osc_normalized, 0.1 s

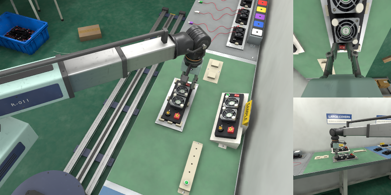R 595 -524 38, -1 0 -100, 0 100 0, 28. Base. Camera -75 -612 796, 56 23 -79, 37 -93 0

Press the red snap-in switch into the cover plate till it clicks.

[0.000, 0.000, 0.004, 0.000, 0.000, 0.000, 0.25, 0.000, 0.000, 0.000]
